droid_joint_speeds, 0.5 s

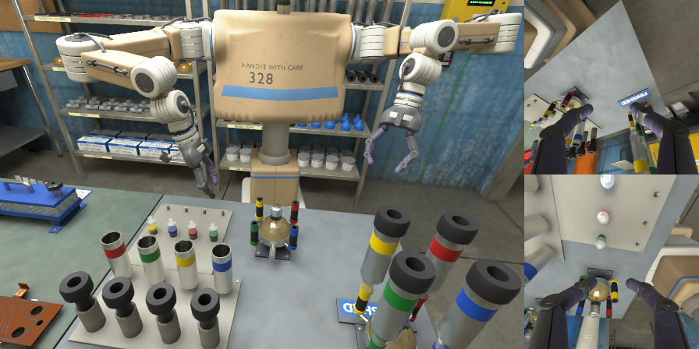R joints 88 49 -94 121 -67 1 -16, 323 -198 919, -1 34 -94, -100 3 2, 42, tips 0 -30 146, 0 29 147. L joints 109 57 -99 138 -72 -2 42, 343 249 1001, 27 -22 -94, 65 76 0, 54, tips 0 36 146, 0 -35 147. Torso joints 527. Base. Camera 950 -104 1357, -84 5 -54, 4 100 3

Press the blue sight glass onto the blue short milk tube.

[-0.22, 0.58, -0.06, -0.27, 0.18, 0.04, -0.67, 0.66, 0.000, 0.000, 0.000, 0.000, 0.000, 0.000, 0.00, 0.00, 0.00, 0.00, 0.00, 0.00, 0.00, 0.57, 0.000, 0.000, 0.000, 0.000, 0.000, 0.000, 0.000, 0.000, 0.000, 0.000]
